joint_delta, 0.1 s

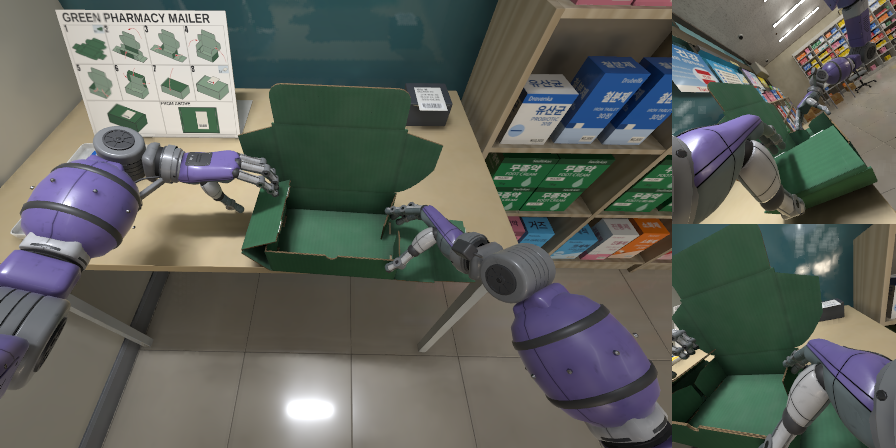R joints 16 31 -14 115 43 -40 44, 457 -107 71, 15 74 -66, 99 -16 5, 96, tips 15 -19 119, 23 104 125, 4 103 126, -12 97 121. L joints 57 32 -23 65 107 -82 -84, 521 156 107, 4 -52 -85, -8 85 -52, 74, tips 15 -2 124, 21 -91 125, 4 -91 125, -13 -92 122. Torso joints 467. Base. Head 0 54. Camera 142 0 545, 59 0 -81, 0 -100 0

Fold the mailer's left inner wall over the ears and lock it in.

R504500498495502493502500t500501500i498496501m500500500r500501500 L489470518435529488429499t500499500i500500500m500501500r500501500 B500500500 E501500
